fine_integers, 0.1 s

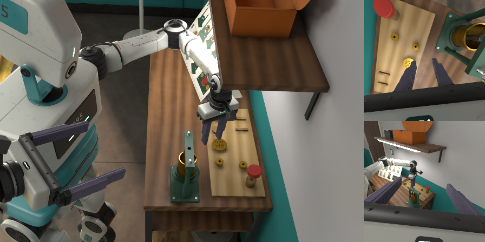R 329 -170 535, 46 85 -27, 87 -49 -7, 128. L 462 300 138, -1 0 -100, -65 -76 1, 46. Base. Camera 624 -578 1154, -21 65 -73, 93 37 7
32945,-17028,53462,-18267,-10034,-13307,12800,46243,29976,13829,29389,-10866,-195,4591,0,0,0

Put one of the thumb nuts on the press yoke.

32961,-17009,53459,-18263,-10038,-13302,12800,49436,29877,9529,30171,-8817,-89,4591,-26,1,2
